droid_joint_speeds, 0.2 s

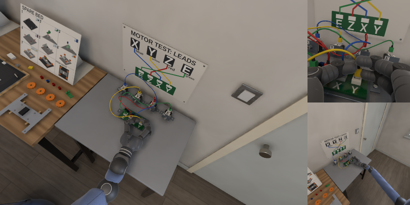R joints 2 2 22 90 -27 -5 87, 873 -397 49, 99 9 -7, 9 -99 9, 1, tips 0 -15 159, 15 3 158, -15 14 161. Torso joints 895. Base. Camera 493 -522 838, 54 12 -83, 43 -89 15

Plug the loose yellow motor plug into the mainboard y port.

[0.02, 0.09, -0.01, -0.10, -0.14, 0.10, 0.05, 1.00, 0.000, 0.007, -0.003, 0.000, -0.005, 0.001, 0.000, -0.005, -0.001, -0.001, 0.000, 0.000, 0.00]
